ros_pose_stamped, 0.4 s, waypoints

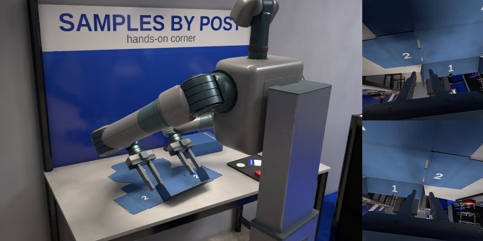R 434 -121 861, -80 0 -60, 0 -100 0, 41. L 433 119 861, -80 -1 -60, 1 -100 0, 41. Base. Camera -625 965 1589, 70 -65 -30, -67 -74 3
right_pose: {position: {x: 0.4342, y: -0.1206, z: 0.8608}, orientation: {x: -0.894, y: 0.000, z: 0.448, w: 0.001}}
right_gripper: {position: 0.0410}
left_pose: {position: {x: 0.4329, y: 0.1195, z: 0.8608}, orientation: {x: 0.893, y: 0.007, z: -0.449, w: 0.001}}
left_gripper: {position: 0.0413}
base: {forward: 0.0000, left: 0.0000, turn_left: 0.000}

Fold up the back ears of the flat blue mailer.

right_pose: {position: {x: 0.4849, y: -0.1396, z: 0.8840}, orientation: {x: -0.935, y: 0.005, z: 0.354, w: 0.015}}
right_gripper: {position: 0.0455}
left_pose: {position: {x: 0.4829, y: 0.1399, z: 0.8847}, orientation: {x: 0.935, y: 0.011, z: -0.354, w: 0.013}}
left_gripper: {position: 0.0458}
